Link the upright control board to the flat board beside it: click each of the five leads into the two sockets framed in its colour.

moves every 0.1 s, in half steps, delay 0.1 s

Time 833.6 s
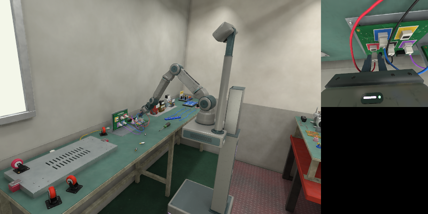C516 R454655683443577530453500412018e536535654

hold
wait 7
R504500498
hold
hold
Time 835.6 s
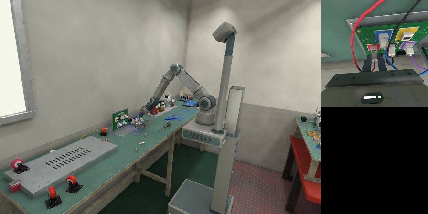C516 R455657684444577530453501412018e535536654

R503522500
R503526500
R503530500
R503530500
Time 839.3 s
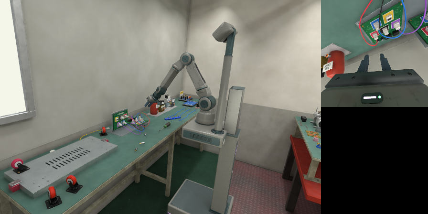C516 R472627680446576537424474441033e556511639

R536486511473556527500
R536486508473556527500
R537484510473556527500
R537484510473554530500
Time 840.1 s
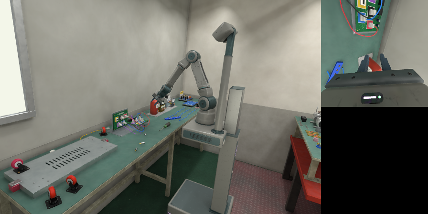C516 R486620684450572548429434525033e569507640

R540484512470550535500
R540482512472550537500
R542482511471548538500
R543482509469546540500
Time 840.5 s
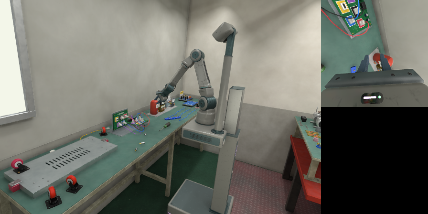C516 R494616687450571551461430560033e576504639

R543482512468544541500
R545482514468544541500
R545482514465542541500e543496512
R544480511465540541500e549498515
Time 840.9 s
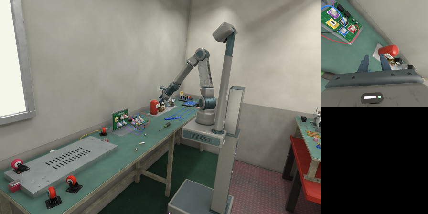C516 R502612689447568550502442582033e586502638

R546480512464538540500
R547482513464536540500
R546482512462532539500
R545482514461532537500
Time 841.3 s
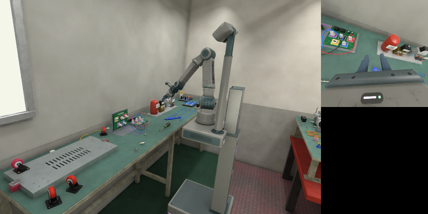C516 R510608692441566546536470588033e599502639

R542482514465528533500
R536486508471522525500
R526490504481514518500
R516494501491508510500
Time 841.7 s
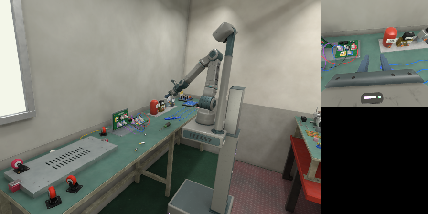C516 R516604694436565542553497584033e614505643

R508498500496504504500
hold
hold
hold
B500500504
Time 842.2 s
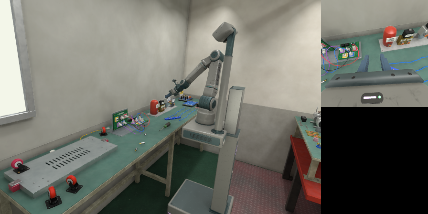C516 R517604694436564542555500584033e615505644

B500500511
B500500519
B500500526
B500500532
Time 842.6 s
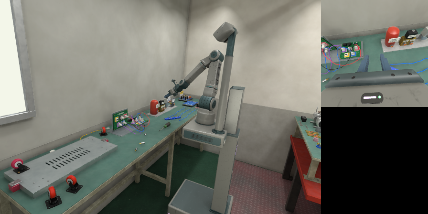C516 R513604690434564539551500586033e613505644

B500500539
R504498498 B500500545
B500500550
R504500498 B500500556
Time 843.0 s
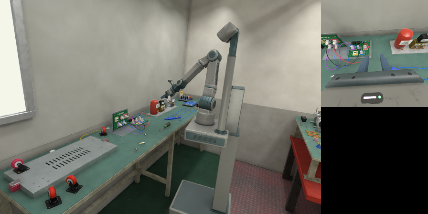C516 R503604677430564531540500592033e608505644

R504500498 B500500561
B500500566
R504498498 B500500570
B500500575
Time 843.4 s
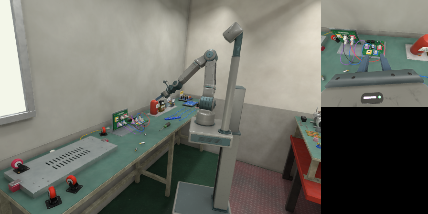C516 R491604656425564518523500597033e600505642

R504500498500498500500 B500500579
B500500583
B500500585
B500500587
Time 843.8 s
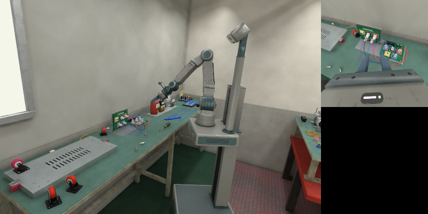C516 R481604627423564499499500600033e591505639

B500500589
B500500590
B500500591
B500500590
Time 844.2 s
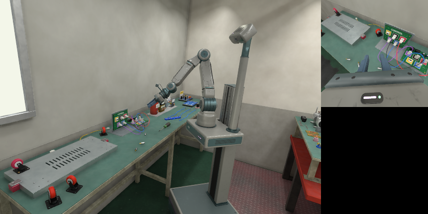C516 R479604593426564480474500596033e583505633

B500500590
B500500589
B500500587
B500500585
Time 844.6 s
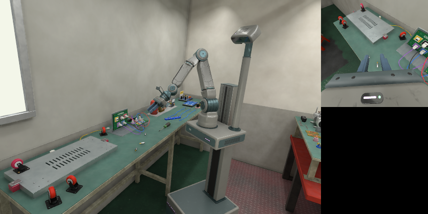C516 R486604561434564462450500587033e576505625

B500500582
B500500579
B500500575
B500501571
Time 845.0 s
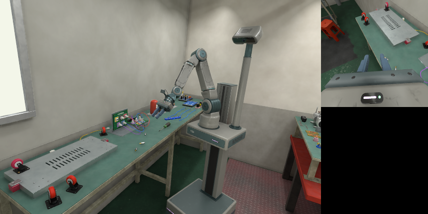C516 R498604533444564448432500573033e572505617

B500501566
B500501560
R502498504 B500501555
B500501549
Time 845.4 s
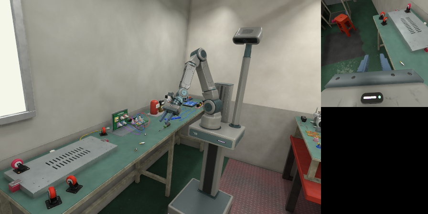C516 R512604515454564439420500560033e570505610

B500501544
R504500504 B500501537
R503500506 B500501531
B500501523
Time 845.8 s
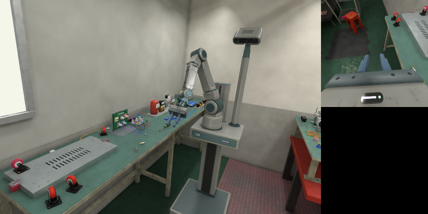C516 R523604504461564434414500550033e569505605

B500501517
R502498504 B500501510
hold
B505501497
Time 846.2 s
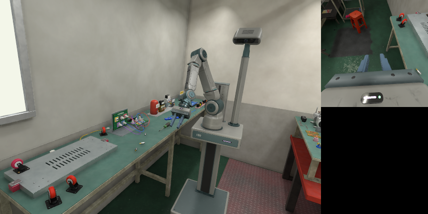C516 R526604501464564433412500547033e569505604

B513501492
R503502500500502500500 B523500486
B532500478
R509502490 B540499471
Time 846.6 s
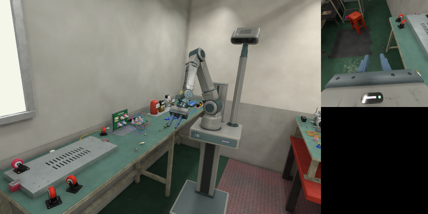C516 R519604498462564433413501550033e566505595

B548499468
B555498465
B561498463
R498502509499500499500 B565497459
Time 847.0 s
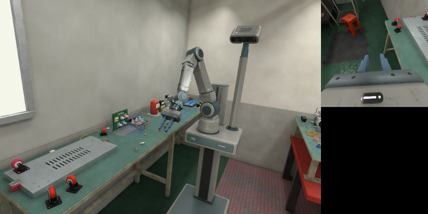C516 R503604483456564437417499556033e556504578

B569496459
B571496458
B573496460
B575496461
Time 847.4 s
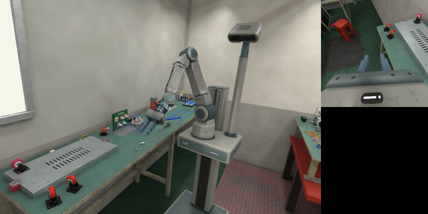C516 R477604471450564442424500565033e539505560

B574496461
B572496464
B569496466
B565497469
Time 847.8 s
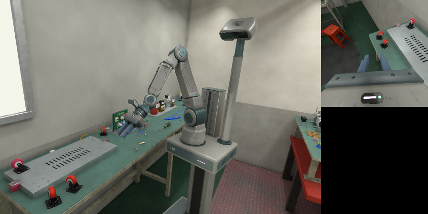C516 R449604460444564448432500574033e521505542

B560497472
R501498501 B554497476
B547498478
B540498484
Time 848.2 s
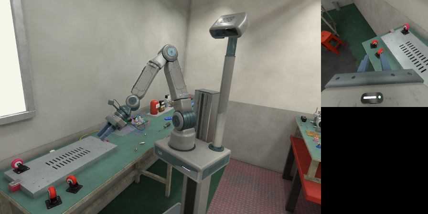C516 R428604453440564453438500579033e506505529

R503498500 B532498487
B523498490
B514499496
hold
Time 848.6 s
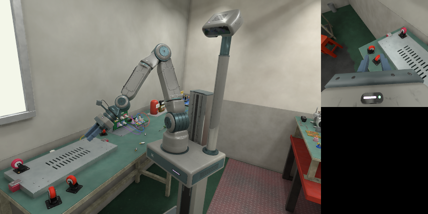C516 R418604450438564455441500581033e499505523

hold
hold
hold
hold
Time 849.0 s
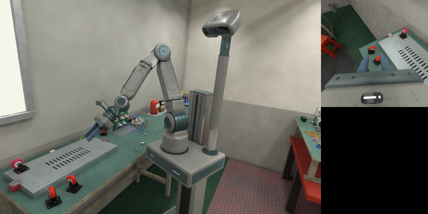C516 R419604449438564454441500580033e499505522

hold
hold
hold
hold
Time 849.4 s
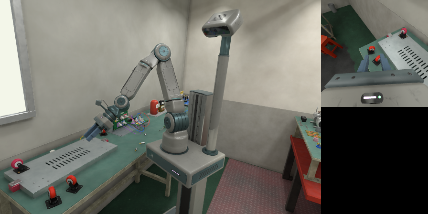C516 R418604450438564455441500581033e499505523

hold
R497502503500500500497 B500500500
R492504506
R478512518
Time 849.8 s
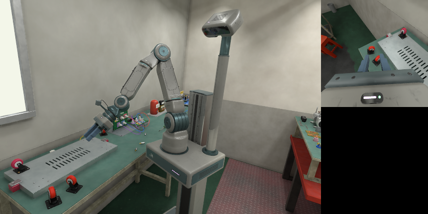C516 R418604450438564455441500581030e498506523

R466520531
R448530548501500499500
R436538558
R427544566501500499500
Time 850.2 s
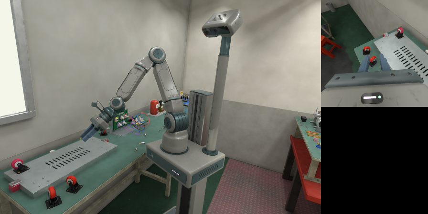C516 R408610459439565455441500581030e490512531

R422548570501500499500
R421548574
R420548573501500499500
R420548573
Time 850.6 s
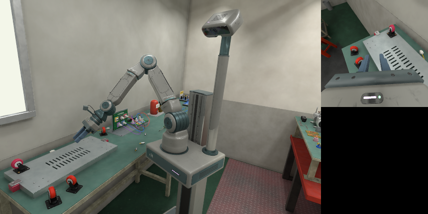C516 R391620473439566455441500581030e479524542

R420548573503500497500
R420546573
R418546572
R421548572501502499500
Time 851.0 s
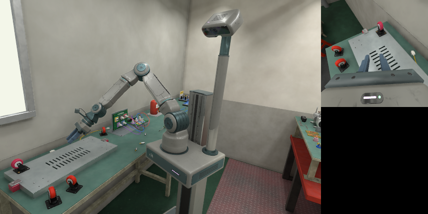C516 R374630488440567456440500580030e470536549

R421548572
R420546570503500500500
R420546573e460574515
R420546573501500499500e458578510
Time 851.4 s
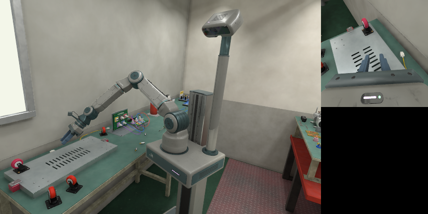C516 R357640503441568456440500580030e461550551

R421546572e459578503
R424546566501502499500e459578495
R429546560
R443542548503500500500
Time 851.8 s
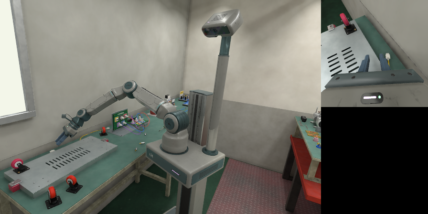C516 R341650516442569457441501581030e453567551

R458536534
R474526517
R485520508
R493512502
